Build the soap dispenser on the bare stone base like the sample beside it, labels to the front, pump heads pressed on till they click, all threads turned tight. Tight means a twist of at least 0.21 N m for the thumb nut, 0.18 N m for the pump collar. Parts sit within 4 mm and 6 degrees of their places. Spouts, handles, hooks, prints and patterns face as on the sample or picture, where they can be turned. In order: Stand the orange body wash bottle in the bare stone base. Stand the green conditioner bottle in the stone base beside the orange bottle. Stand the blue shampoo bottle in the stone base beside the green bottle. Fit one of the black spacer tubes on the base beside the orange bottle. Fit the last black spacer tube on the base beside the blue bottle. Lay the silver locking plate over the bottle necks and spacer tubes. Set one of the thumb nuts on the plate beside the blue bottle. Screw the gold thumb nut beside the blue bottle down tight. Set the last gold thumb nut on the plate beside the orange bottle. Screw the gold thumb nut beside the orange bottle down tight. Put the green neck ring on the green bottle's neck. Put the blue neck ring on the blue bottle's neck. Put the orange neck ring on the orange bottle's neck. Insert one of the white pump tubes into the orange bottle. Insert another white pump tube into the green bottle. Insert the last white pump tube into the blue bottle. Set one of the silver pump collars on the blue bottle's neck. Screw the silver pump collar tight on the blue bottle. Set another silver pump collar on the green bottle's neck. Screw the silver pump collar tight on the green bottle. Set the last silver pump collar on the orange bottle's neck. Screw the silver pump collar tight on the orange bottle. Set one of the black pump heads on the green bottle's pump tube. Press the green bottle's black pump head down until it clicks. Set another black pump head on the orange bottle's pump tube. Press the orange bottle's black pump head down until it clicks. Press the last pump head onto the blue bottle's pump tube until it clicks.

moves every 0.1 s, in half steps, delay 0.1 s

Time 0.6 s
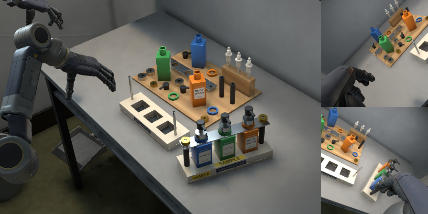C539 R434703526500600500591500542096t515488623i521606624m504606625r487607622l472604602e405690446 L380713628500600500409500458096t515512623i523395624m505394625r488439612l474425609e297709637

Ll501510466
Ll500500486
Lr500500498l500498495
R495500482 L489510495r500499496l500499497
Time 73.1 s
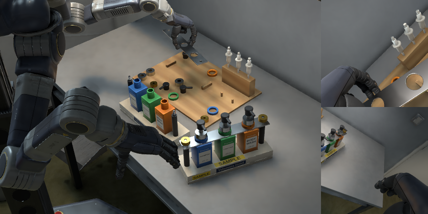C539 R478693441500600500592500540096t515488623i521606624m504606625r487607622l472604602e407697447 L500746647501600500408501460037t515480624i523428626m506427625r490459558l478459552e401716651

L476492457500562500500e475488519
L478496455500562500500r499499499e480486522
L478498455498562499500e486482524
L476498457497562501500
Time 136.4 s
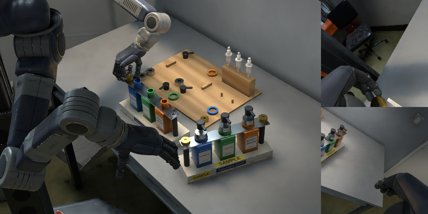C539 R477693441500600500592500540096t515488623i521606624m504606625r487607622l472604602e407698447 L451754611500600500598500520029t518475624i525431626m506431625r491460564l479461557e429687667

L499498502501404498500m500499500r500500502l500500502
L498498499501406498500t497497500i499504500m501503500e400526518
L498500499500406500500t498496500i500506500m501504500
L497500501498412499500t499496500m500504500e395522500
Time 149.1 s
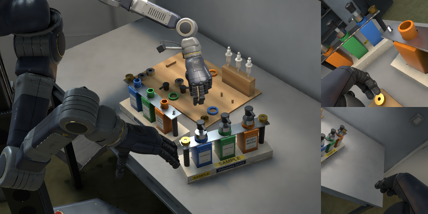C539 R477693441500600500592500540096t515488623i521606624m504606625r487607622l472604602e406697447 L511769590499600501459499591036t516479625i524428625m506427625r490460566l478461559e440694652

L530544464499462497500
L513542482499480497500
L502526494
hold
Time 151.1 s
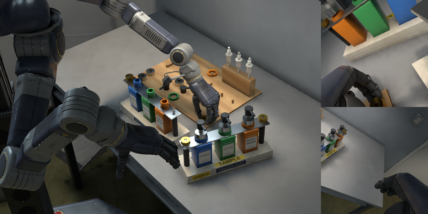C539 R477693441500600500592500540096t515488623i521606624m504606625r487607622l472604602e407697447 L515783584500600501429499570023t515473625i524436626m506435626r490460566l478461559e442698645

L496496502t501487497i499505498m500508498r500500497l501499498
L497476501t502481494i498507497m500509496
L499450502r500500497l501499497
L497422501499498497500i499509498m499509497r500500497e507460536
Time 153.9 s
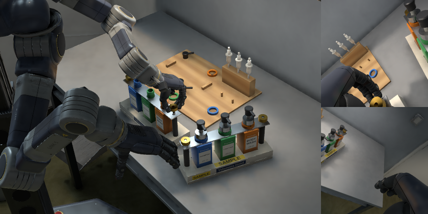C539 R477693441500600500592500540096t515488623i521606624m504606625r487607622l472604602e407698447 L490751560499600500418499442019t515471624i524437625m506437625r490458556l478458551e446706620

L496518502
L497514501
hold
hold
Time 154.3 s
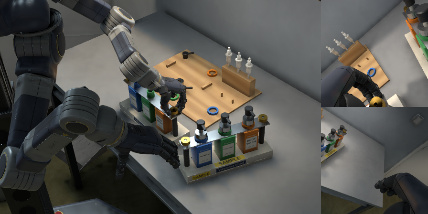C539 R477693441500600500592500540096t515488623i521606624m504606625r487607622l472604602e407698447 L490753561499600500418500442019t515471624i524436625m506437625r490457556l478458551e445706620

hold
Le489512495
Le474526489
Le466532486
Le465530483
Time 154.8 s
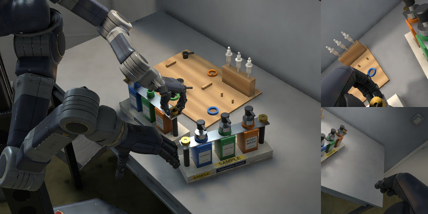C539 R477693441500600500592500540096t515488623i521606624m504606625r487607622l472604602e407698447 L490753561499600500418500442019t515471624i524436625m506437625r490457556l478458551e442709619

hold
hold
L496500499500508500500
L496500499500546500500
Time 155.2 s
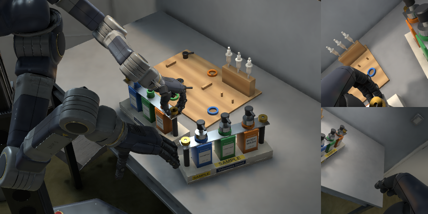C539 R477693441500600500592500540096t515488623i521606624m504606625r487607622l472604602e407697447 L490753561499600501417500444019t515471624i524436625m506437625r490457556l478458551e438713617

L497500501498586499500
L494500501498606499500
L496500499500610500500e472486593
L496500499500610500500
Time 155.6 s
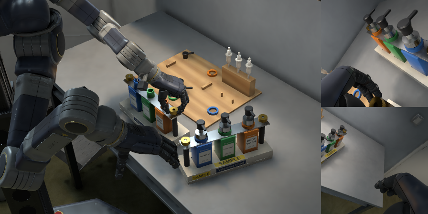C539 R477693442500600500592500540096t515488623i521606624m504606625r487607622l472604602e407697447 L490753561500600501401500514019t515471624i524437625m506437625r490457556l478458551e431713635

L496500499499606502500e517444585
L496500499499598502500
L496500499499588502500
L494500501497582501500t502482495m500510497
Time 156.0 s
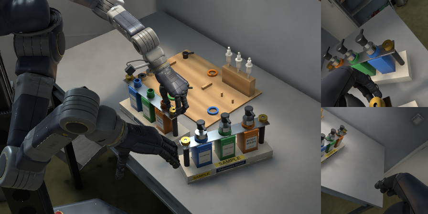C539 R477693441500600500592500540096t515488623i521606624m504606625r487607622l472604602e407697447 L490753561500600502431499572019t514471624i524437625m506437625r490457556l478458551e435703647

L494500501497580501500
L496500499499578502500
L497500501500580500500
L494500501500586500500
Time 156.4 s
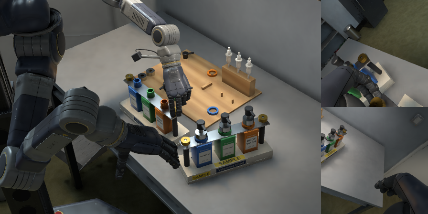C539 R477693441500600500592500540096t515488623i521606624m504606625r487607622l472604602e406697447 L490753561501600501491499600019t515472624i524437625m506437625r490457556l478458551e445691648

L494500501499594502500t500488497i499506499m500506498
L496500499499602502500t500497500i500501500m500501500e556478419
L496500499499592502500t500501500i500499500m500499500
L496500499499552502500t500502500i500498500m500497500
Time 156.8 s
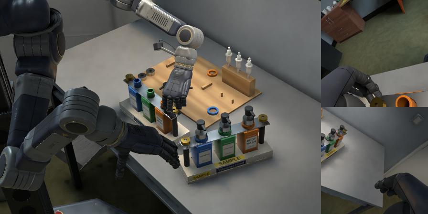C539 R478693441500600500592500540096t515488623i521606624m504606625r487607622l472604602e406698447 L490753560500600500558500582022t516474625i524436625m506437626r490457556l478458551e455687633

L494500501500502500500t499503500i500497500m500496500
L496498502501450498500t499504499i500495500m500493500r500500501l500500501e474512548
L495500504501414498500r500500503l500502504
L495500504500402500500t500501500i500497500r500501503l500501503e450518575
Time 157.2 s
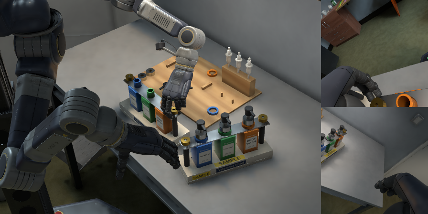C539 R477693441500600500592500540096t515488623i521606624m504606625r487607622l472604602e406697447 L490754560501600501532499595032t515478624i524431625m506430625r490457557l478459552e451690640

L497498501500406500500r500502506l501501504
L497498501500412500500t500499500i500499500r500501504l500500503e459518542
L497498498498416499500r500500504l501502504e443552519
L498498499498416499500r500500502e441568498
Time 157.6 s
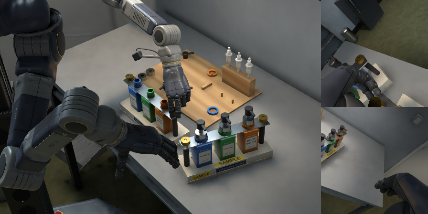C539 R477693441500600500592500540096t515488623i521606624m504606625r487607622l472604602e407697447 L489754560500600501466499594033t515477624i524430625m506429626r490459563l478460557e440696650

L499498502500414500500r500500502l501501503
L498498503500414500500r500500502
L501498503500406500500r500501502
L501500503502398501500
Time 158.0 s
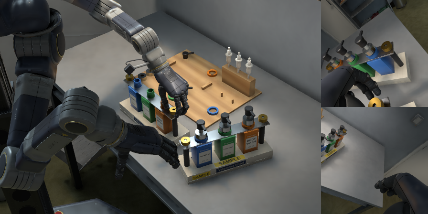C539 R477693441500600500592500540096t515488623i521606624m504606625r487607622l472604602e407698447 L489753560500600500420500560033t515477624i524430625m506429626r490459565l479461560e432706646

L501502503503392499500e492544414
L498502503503392499500t500498500i500502500m500503500
L498502503503392499500t500495500i500505500m500505500e534504409
L498502503502394501500m500505500
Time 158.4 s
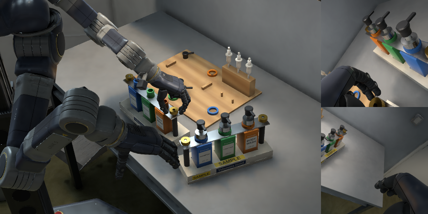C539 R477693441500600500592500540096t515488623i521606624m504606625r487607622l472604602e407697447 L490753560500600499401499485030t515476624i524431625m506431626r490460566l479461560e429716629

L496500502503430499500t500496500i500505500m500506500
Lt500496500i500505500m500506500
L495500504502532501500t500496500i499500500m500501499
L495500504501578503500t500495499i499502499m500504498r500500499l500500499e473508567
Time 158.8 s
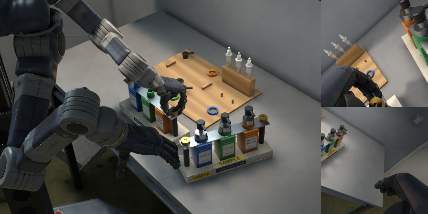C539 R478694441500600500592500540096t515488623i521606624m504606625r487607622l472604602e407697447 L490753560500600500414500449022t515472625i524436626m506434627r490460566l479461560e434715616

L496500502500600500500t500489497i499506498m500507497r500500497l500500498
L497500501500606500500t501483494i499510497m500510496l501500497e472492585
L497500501500608500500r500500497
L497500501500608500500t500483494i499510497m500510496r500500497l501499497e513452582
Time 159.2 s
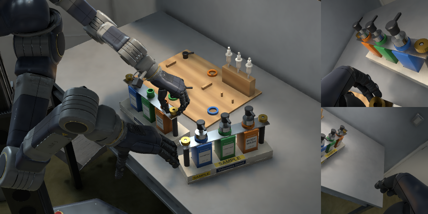C539 R477693442500600500592500540096t515488623i521606624m504606625r487607622l472604602e407698447 L490753560500600501402499522020t516470624i524436625m506435625r490460564l479461557e428716633

L496500499500602500500t500483495r500500497
L496500499499594502500t500484496i499508498m500509497r500500497l500500498
L496500499499588502500t501482495i498509498m499510497r500500497l500500498
L497500501497584501500t501484495i499507498m500509497l500500498
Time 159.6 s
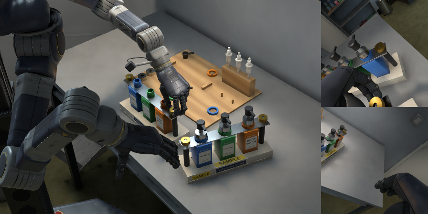C539 R477693441500600500592500540096t515488623i521606624m504606625r487607622l472604602e407697447 L490753561500600502443499582020t515471624i524437625m506436625r491460560l479460554e434703648

L497498501497584501500t502481494i499508498m500509497r499499498l500499498
L497500501499588502500l500499498
L496500499499594502500t501482495r500499499
L496498499497600501500t500492498i499504499m500504499l501500500
